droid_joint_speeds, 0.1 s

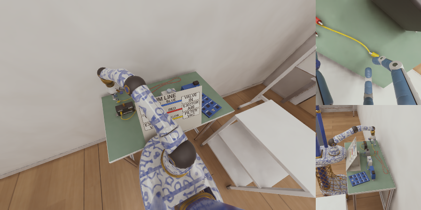R joints -14 63 19 50 -23 67 -63, 661 217 51, 7 -6 -100, -8 99 -6, 88, tips 0 -117 122, 17 10 146, -17 10 146. Torso joints 583. Base. Head -22 54. Camera 8 124 718, 55 -22 -81, -37 -93 0

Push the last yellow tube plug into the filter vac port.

[0.06, 0.13, 0.02, 0.00, 0.01, 0.02, -0.14, 0.38, 0.000, 0.000, 0.000, 0.000, 0.000, 0.000, 0.000, 0.000, 0.000, 0.000, 0.000, 0.000, 0.00, 0.00, 0.00]
